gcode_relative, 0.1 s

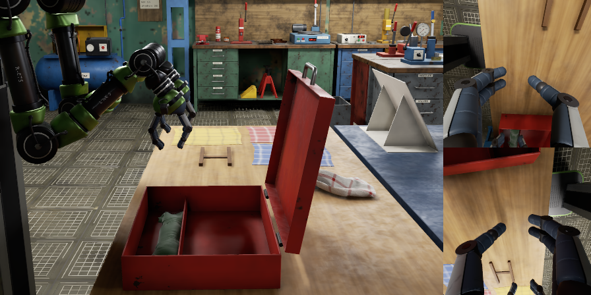R 455 -97 163, 0 0 -100, -100 -1 0, 37, tips 0 -27 146, 12 26 146, -12 26 146. L 453 103 162, 0 0 -100, 100 0 0, 36, tips 0 27 145, 12 -26 146, -12 -26 147. Base. Camera 614 -1520 545, -1 96 -27, 100 1 0

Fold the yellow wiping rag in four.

T2 G91 G1 X0.1 Y0.4 Z-0.1 A0.0 B0.0 C0.0 S36.3
M100 (base) 3.9 31.9 0.0
